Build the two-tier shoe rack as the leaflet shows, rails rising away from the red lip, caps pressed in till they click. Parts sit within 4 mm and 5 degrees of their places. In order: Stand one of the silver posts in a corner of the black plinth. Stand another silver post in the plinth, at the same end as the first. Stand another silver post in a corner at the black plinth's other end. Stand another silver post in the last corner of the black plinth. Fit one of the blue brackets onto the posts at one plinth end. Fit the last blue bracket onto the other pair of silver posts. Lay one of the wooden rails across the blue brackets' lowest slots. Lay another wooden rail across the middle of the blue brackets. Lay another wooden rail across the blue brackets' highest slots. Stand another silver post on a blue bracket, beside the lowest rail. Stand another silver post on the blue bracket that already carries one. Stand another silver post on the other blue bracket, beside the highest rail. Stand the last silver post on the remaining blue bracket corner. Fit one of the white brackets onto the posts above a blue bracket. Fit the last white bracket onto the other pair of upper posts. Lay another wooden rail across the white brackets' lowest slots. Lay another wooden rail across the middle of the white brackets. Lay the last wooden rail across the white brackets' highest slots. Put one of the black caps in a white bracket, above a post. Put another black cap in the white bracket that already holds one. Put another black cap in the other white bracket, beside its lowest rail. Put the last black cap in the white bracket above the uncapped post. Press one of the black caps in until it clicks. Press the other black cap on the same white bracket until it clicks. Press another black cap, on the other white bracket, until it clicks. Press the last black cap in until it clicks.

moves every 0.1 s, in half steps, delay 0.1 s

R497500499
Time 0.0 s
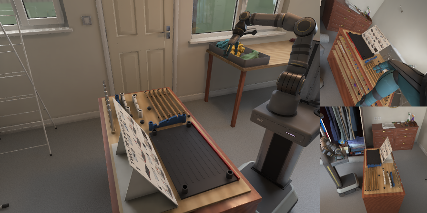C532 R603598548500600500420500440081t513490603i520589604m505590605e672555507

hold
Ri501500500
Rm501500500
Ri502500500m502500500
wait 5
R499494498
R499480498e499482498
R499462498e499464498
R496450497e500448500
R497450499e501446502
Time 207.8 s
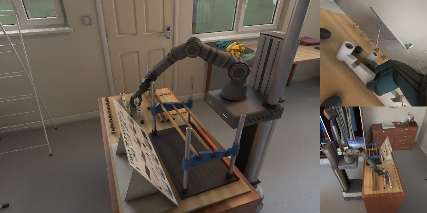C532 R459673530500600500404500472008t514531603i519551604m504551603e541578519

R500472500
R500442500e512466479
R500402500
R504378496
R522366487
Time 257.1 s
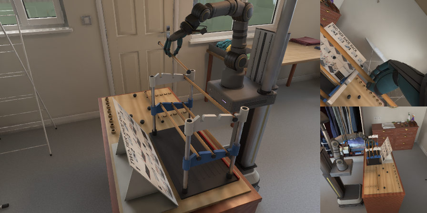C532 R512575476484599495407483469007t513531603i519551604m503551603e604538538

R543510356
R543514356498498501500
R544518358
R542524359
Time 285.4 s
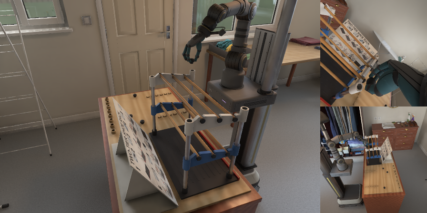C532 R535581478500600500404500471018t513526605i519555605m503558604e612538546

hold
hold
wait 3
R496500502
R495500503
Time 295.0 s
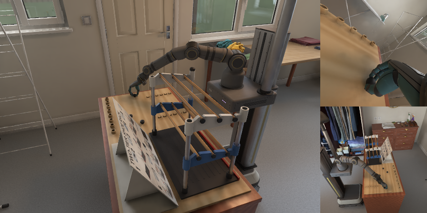C532 R451673571500600500402500522018t514526604i519556604m503557603e545590549

Rm500494498
Rt498512497
Rt499512497i500495499
hold
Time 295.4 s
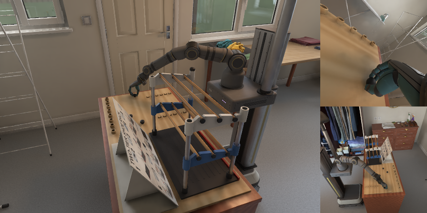C532 R451673571500600500402500522018t513526604i519556604m503557603e545590549

hold
R499472498
R500444491500502500500
R503410470500504500500
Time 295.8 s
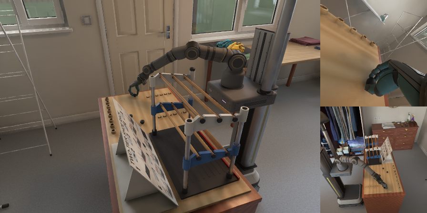C532 R451672571500600500402500522018t513526605i519556604m503557603e545590549

R507392445500506500500
R511384423500508500500
R515388417500508500500
R513418436
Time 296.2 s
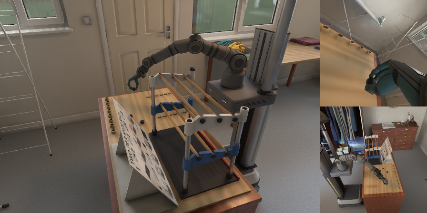C532 R452656563500600500403500525018t513526605i519556604m503557603e548579542

R509452464
hold
hold
hold
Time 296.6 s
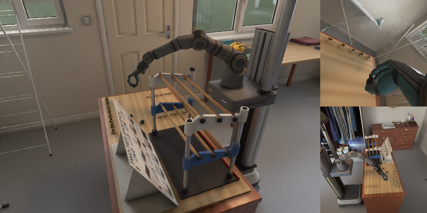C532 R454647556500600500404500527018t513526605i519556604m503557603e551572536

hold
R507466470500504500500
R517434440502506499500
R528402412500508500500
R535392404502508499500
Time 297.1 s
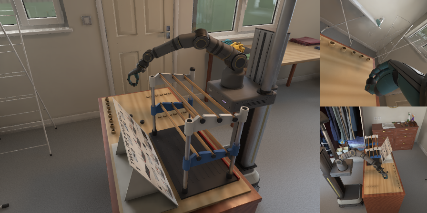C532 R455642551500600500404500529018t513526605i519556604m503557603e553570533

R540390404499510498500
R544392405499510498500
R549394405499510498500
R551394405500508500500e566462449
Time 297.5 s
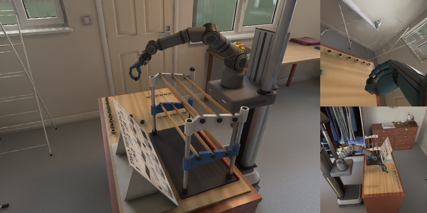C532 R461625536500600500406500533018t513526605i519556604m503557603e562562523

R555396408500508500500e566464454
R559396408500508500500e565468461
R563396411500510500500e565468473
R568398413500510500500
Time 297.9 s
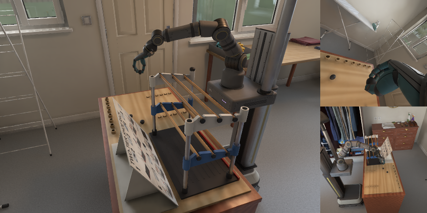C532 R470609521500600500407500537018t513526605i519555604m503557603e572556516

R572400415500510500500
R577402417499508498500
R583406419501508497500
R586412422501508497500
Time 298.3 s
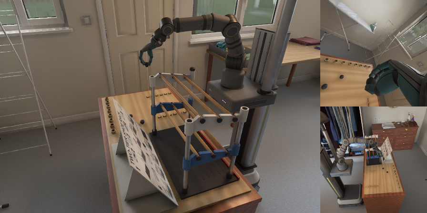C532 R481593507499600499409500542018t513526605i519555604m503557603e582551513

R586428431500508500500
R580446440500508500500
R557468461
R531484480
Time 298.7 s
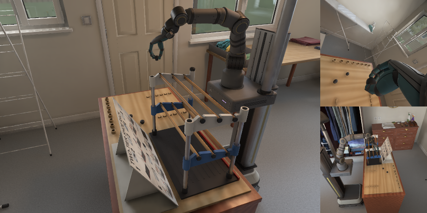C532 R495582496499600500411500546018t513526605i519555604m503557603e591547513

hold
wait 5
R497500504
hold
hold
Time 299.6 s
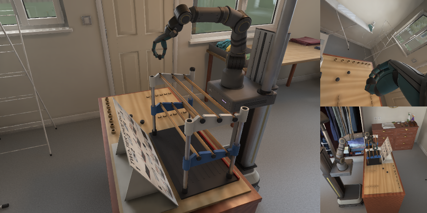C532 R497581495500600500412500547018t513526605i519555604m503557603e594547513

hold
B501501500
B505507500
B513519500
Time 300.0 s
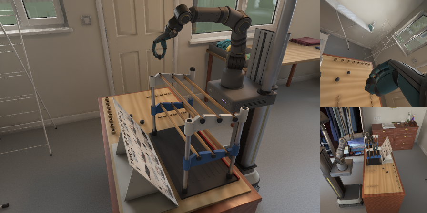C532 R497581495500600500412500547018t513526605i519555604m503557603e593547513

B522533501
B529544501
B532549501
B532548500
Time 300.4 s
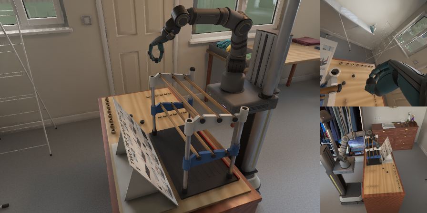C532 R492581479500600500411500547018t513526605i519555604m503557603e590547500

B528542501
B521531501
B511518500
R502498508
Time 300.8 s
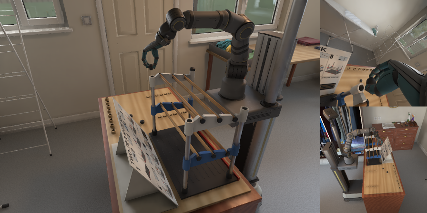C532 R487581460500600500411500546018t513526605i519555604m503557603e584547481

hold
hold
hold
hold
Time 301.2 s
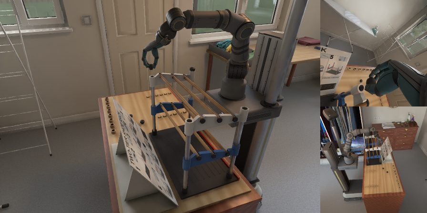C532 R487581460500600500411500547018t513526605i519555604m503557603e584547479

hold
hold
R503520501
R504538500498500501500
R505550502
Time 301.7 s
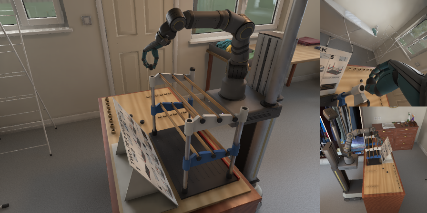C532 R487581460500600500411500547018t513526605i519555604m503557603e584547479

R503546501
R501536502
R499526503
hold
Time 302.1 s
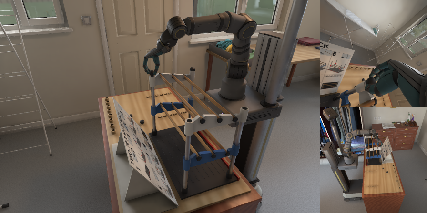C532 R488588460499600499411500547018t513526605i519555604m503557603e586546479

R499510503
hold
hold
hold
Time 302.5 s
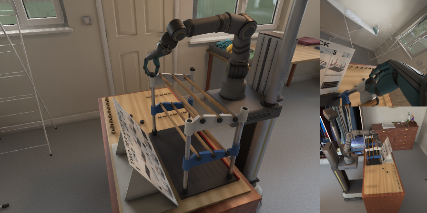C532 R488590460499600499411500547018t513526605i519555604m503557603e586546479

hold
hold
Rt500510497i500496499m500495498
Rt500504499i500499499m500498499
Rt500499500i500501500m500501500
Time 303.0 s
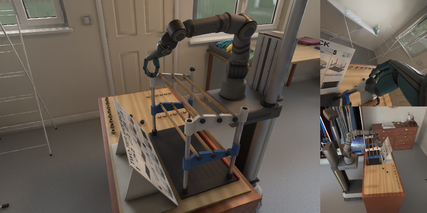C532 R488590460499600499411500547018t513526605i520555604m503557603e586546479

R498500501t500499500i500501500m500501500
Rt500498500i500502500m500502500
Rt500498500i500503500m500502500
Rt500494500i500505501m500505501
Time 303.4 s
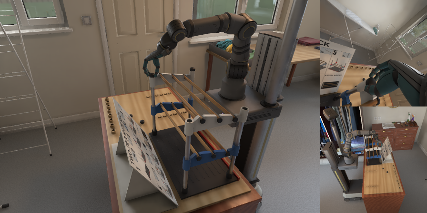C532 R488591460499600499411500547022t513524605i520557604m502560603e586546479

Rt500487500i500511501m501511501
Ri500509501m502510502
Ri500505500m502505501
Rm502500500
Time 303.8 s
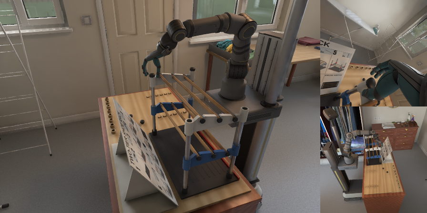C532 R488591460499600499411500547044t513512605i520567605m504570605e586546479

Rm501498500
hold
R499498503i500501500
R499496503
R499492503
R498486501
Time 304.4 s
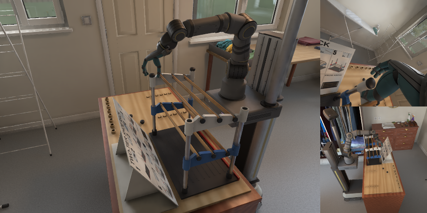C532 R488590460499600499411500547045t513510605i520568605m505568605e586546479

R498472501
R497458504
R486446521500492500500
R468444540500482500500
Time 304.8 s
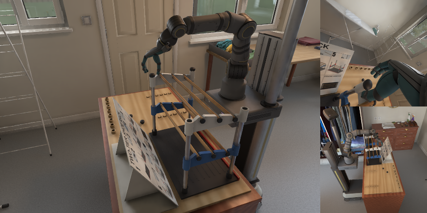C532 R488586460499600499411500546045t513510605i520568605m505568605e585546479

R450478561500476500500
R437522576500472500500
R433568580500470500500
R433592580500470500500
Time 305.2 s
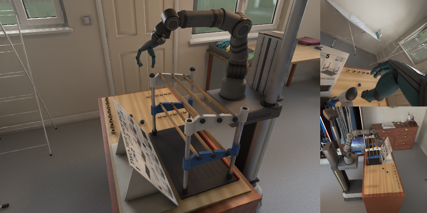C532 R480583469500600499406500535045t513510605i520568605m505568605e582545483

R437604576500470500500
R441608574500470500500
R443612570500470500500
R444614568500470500500
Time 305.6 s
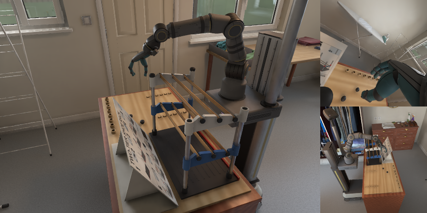C532 R471599481500600499402501519045t513510605i520568605m505568605e575546486

R448618566501470502500
R449620563501470502500
R451622560501470502500
R454624556500470500500
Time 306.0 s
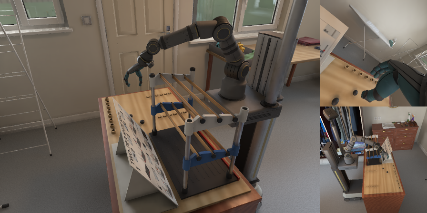C532 R462618491500600500400500503045t513510605i520568605m505568605e565550490

R457624553498470501500
R459626552498470501500
R463628547498470501500
R468628540500472500500
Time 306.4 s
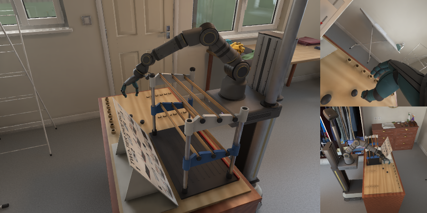C532 R455638499501600500401501486045t513510605i520568605m505568605e553557498

R477612529500476500500
R484592521501480502500
R490564512499486503500
R496544506499490503500
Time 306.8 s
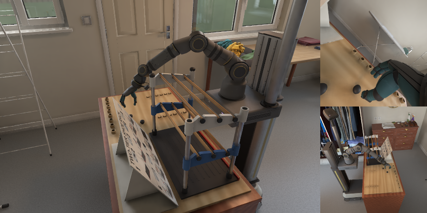C532 R452655504501600500404501473045t513510605i520568605m505568605e544567508

hold
R500512500
hold
hold
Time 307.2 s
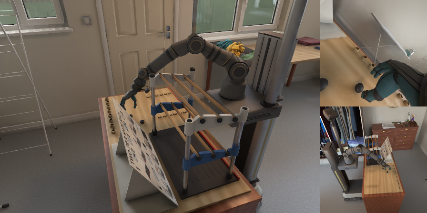C532 R451659504500600500405500470045t513510605i520568605m505568605e542571511

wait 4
R503498501
hold
hold
hold
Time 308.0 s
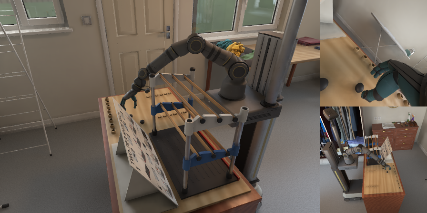C532 R452659504500600500404500470045t513510605i520568605m505568605e542571511

hold
R500536500t500501500i500499500
R498570501t500506499i500497500m500497499e478542504
R498586501t500502500i500498500m500498500e474552506
R498574501t500504500i500498500m500498500e479546506
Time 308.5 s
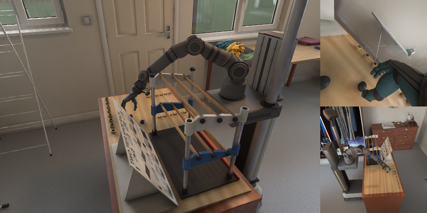C532 R452665504500600500404500470041t513513604i520567605m505567605e541573512

R500546500t500499500e487530506
Re494514505
R500508500500500500500
hold
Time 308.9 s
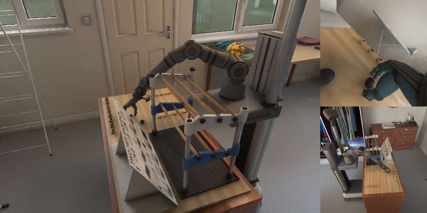C532 R451673504500600500404500470040t513513604i520566605m505566605e538579513

hold
hold
Rt501508500i499497500m498497501
Rt500509500i500494499m498493498
Rt501512499i500493499m499493498
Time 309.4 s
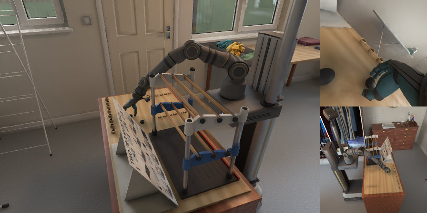C532 R451673504500600500405500470035t513516604i519564605m504564605e538579513

Rt501512499i500493499m500493498
Rt502511498i499493498m500493497
Rt501511497i499493498m500493497
Rt500511497i499493498
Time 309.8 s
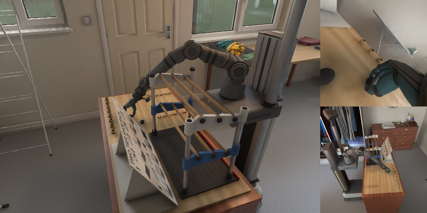C532 R451673504500600500405500470019t514525604i519557604m503557603e538579513

Rt499511497i500493498m500493497
Rt498512497
hold
Rm501494498
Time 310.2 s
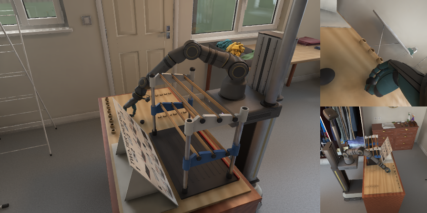C532 R451673504500600500405500470018t513525604i520555603m503556602e538579513

hold
hold
R500472500500498500500
R500442500500496500500
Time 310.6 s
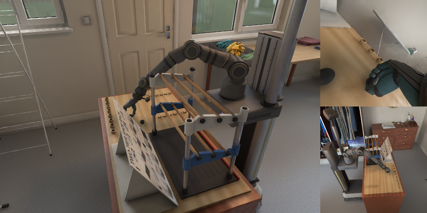C532 R451673504500600500405500470018t512525605i520555603m503556602e538579513

R500402500500490500500
R501374502500484500500
R501358502500480500500
R501358502502478499500
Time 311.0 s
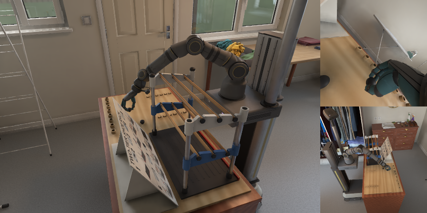C532 R451659504500600500406500465018t512525605i520555603m503556602e541572512

R501394502
hold
hold
hold
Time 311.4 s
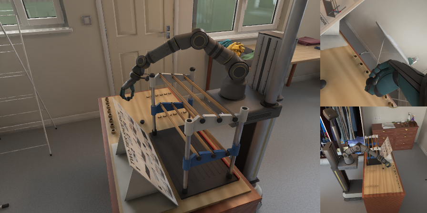C532 R452643504500600501409500458018t512525605i520555603m503556602e545565511

R500498500
hold
R500474500498496501500
R497430499498488501500
R501390488498482501500
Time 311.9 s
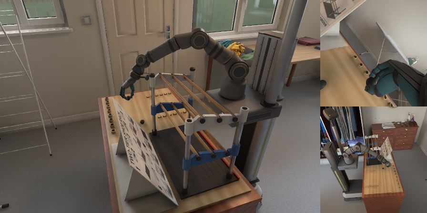C532 R452641504500600500410500457018t512525605i520555603m503556602e546565511

R507370470499478498500
R515374441499478498500
R523386415500476500500
R531402396500476500500
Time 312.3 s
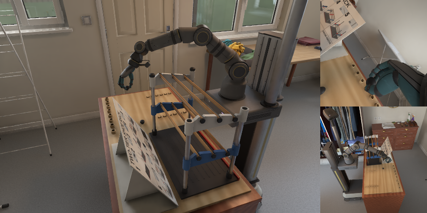C532 R453622499500600500415500447018t512525605i520555603m503556602e549560510

R540414387500476500500
R546424381500476500500
R552430379500478500500
R558436378499476498500
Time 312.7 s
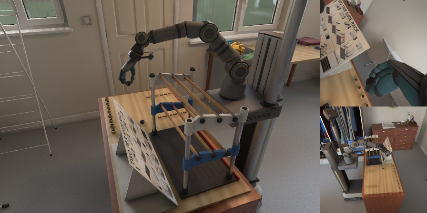C532 R459608481500600500423500436018t512525605i520555603m503556602e554555505

R564438377499476498500
R569442379499476498500
R572446380500476500500
R578448383500478500500
